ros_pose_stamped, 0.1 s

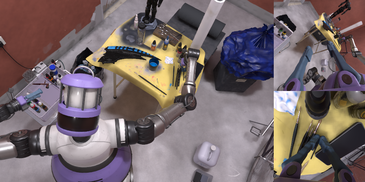R 535 -635 793, 10 -2 -99, -12 -99 1, 0. L 384 283 903, 61 -72 -33, -6 -46 89, 45. Camera -224 -129 2102, 43 -11 -90, -12 -99 7
right_pose: {position: {x: 0.5351, y: -0.6354, z: 0.7932}, orientation: {x: 0.997, y: -0.058, z: 0.051, w: 0.008}}
right_gripper: {position: 0.0000}
left_pose: {position: {x: 0.3839, y: 0.2827, z: 0.9028}, orientation: {x: 0.804, y: 0.142, z: 0.290, w: 0.499}}
left_gripper: {position: 0.0450}

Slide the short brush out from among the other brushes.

right_pose: {position: {x: 0.5212, y: -0.6275, z: 0.7853}, orientation: {x: 0.999, y: -0.014, z: 0.030, w: 0.001}}
left_pose: {position: {x: 0.3842, y: 0.2819, z: 0.9031}, orientation: {x: 0.805, y: 0.142, z: 0.289, w: 0.498}}
